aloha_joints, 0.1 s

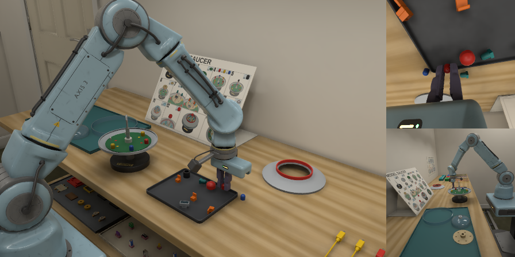R joints 8 35 -18 109 5 45 -48, 511 -177 30, 0 0 -100, 1 100 0, 12. Torso joints 430. Base. Camera -133 -666 552, 67 62 -41, 68 -74 0
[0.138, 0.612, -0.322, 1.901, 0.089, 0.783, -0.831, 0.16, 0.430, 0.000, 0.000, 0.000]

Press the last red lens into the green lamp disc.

[0.133, 0.581, -0.325, 1.912, 0.067, 0.804, -0.842, 0.00, 0.430, 0.000, 0.000, 0.000]
